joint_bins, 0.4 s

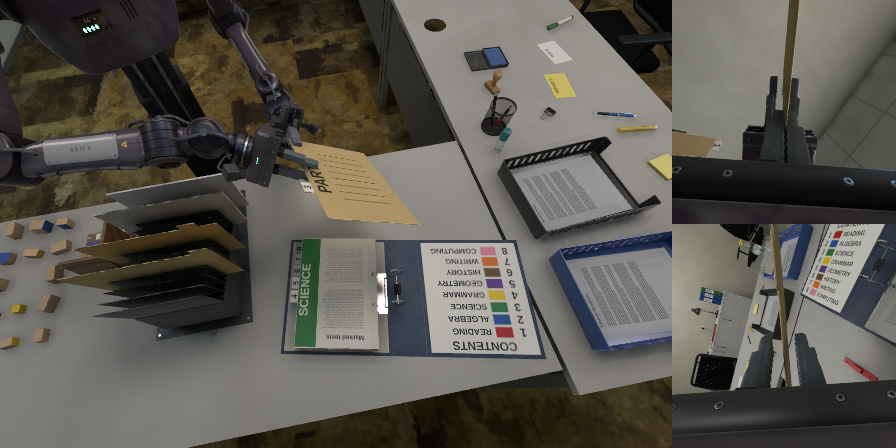R joints 60 14 -79 85 -13 -25 129, 595 203 1077, 58 72 -37, 16 -55 -82, 21. L joints -30 10 1 111 -5 29 -51, 488 221 1043, 93 -19 32, -17 55 82, 1. Torso joints 819. Base. Camera 982 62 1616, -41 20 -89, 52 85 -5

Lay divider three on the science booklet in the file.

128 134 130 136 125 126 129 50 129 129 130 126 128 129 130 0 128 128 128 128
